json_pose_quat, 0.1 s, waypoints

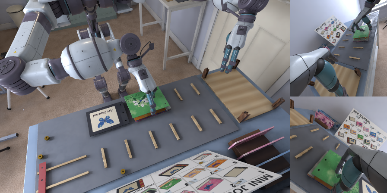R 724 77 859, 0 0 -100, 100 1 0, 77, tips 16 -4 153, 29 47 140, 7 140 153. L 733 490 941, -1 0 -100, -72 69 0, 119, tips 22 14 152, 30 -130 154, 6 -130 154. Base. Camera 1129 -100 1449, -56 23 -80, 41 91 -3
{"right": {"position": [0.724, 0.077, 0.859], "rotation": [0.002, 0.703, 0.711, 0.000], "gripper": 0.077, "thumb": [0.016, -0.004, 0.153], "index": [0.029, 0.047, 0.140], "middle": [0.007, 0.140, 0.153]}, "left": {"position": [0.733, 0.490, 0.941], "rotation": [0.003, 0.391, -0.920, -0.001], "gripper": 0.119, "thumb": [0.022, 0.014, 0.152], "index": [0.030, -0.130, 0.154], "middle": [0.006, -0.130, 0.154]}, "base": [0.000, 0.000, 0.000]}

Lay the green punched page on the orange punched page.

{"right": {"position": [0.724, 0.083, 0.859], "rotation": [0.002, 0.701, 0.713, 0.001], "gripper": 0.062, "thumb": [0.015, 0.013, 0.154], "index": [0.029, 0.048, 0.141], "middle": [0.008, 0.122, 0.157]}, "left": {"position": [0.733, 0.489, 0.942]}}
